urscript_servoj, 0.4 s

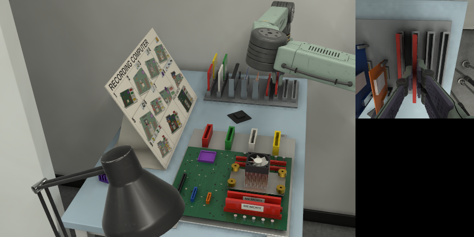R joints 2 99 94 97 81 85 -10, 558 -410 62, 0 -1 -100, -100 -1 0, 6. Torso joints 621. Base. Camera 509 1024 809, 24 -81 -54, -97 -25 -5
servoj([0.0362, 1.7272, 1.6361, 1.7010, 1.4200, 1.4806, -0.1673])
rq_move(243)
set_torso([0.621])
set_base([0.000, 0.000, 0.0000])

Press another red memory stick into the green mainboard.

servoj([-0.1330, 1.7881, 1.5451, 1.8522, 1.3558, 1.5270, -0.3601])
rq_move(255)
